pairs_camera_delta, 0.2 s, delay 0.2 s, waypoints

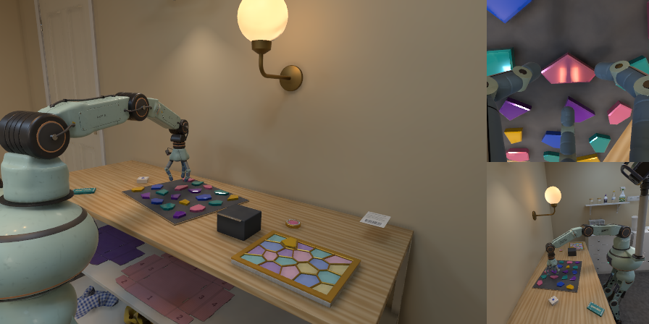R -313 77 1499, -2 98 22, 92 -7 37, 66, tips 0 -41 146, 36 21 146, -35 20 146. Base. Camera 493, 2 -97 -23

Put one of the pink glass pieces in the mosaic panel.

position x=-1 y=+15 z=+6 rotation rx=+0.4 ry=-0.1 rz=+0.0 grip=+1 thumb thumb_x=+0 thumb_y=-1 thumb_z=+0 index index_x=+0 index_y=+0 index_z=+0 middle middle_x=+0 middle_y=+0 middle_z=+0 | base forward=+0 left=+0 turn_left=+0.0
